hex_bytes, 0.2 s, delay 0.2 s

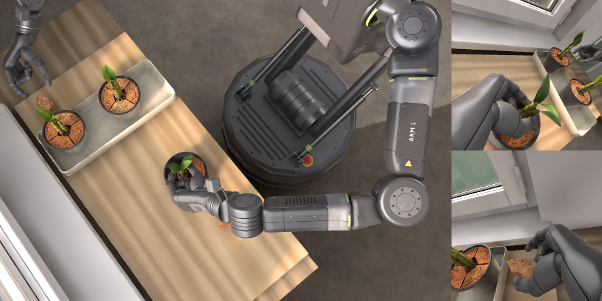R -477 1132 502, 39 64 -66, -90 10 -43, 32, tips 15 14 125, 15 79 125, 6 43 74, -10 40 66, -21 39 60. L -104 1105 285, -24 49 84, 87 -28 41, 8, tips 15 -32 124, 16 -65 125, 7 -44 65, -10 -42 58, -22 -42 52. Base. Camera 1239, 0 96 29, 100 0 0

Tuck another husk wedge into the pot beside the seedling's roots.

8017FB7FD800800800AB18008008008008008008008008008008008008008008007E97FB8097F780F7F7FFF800800800800800800800800800800800800800800800800800800
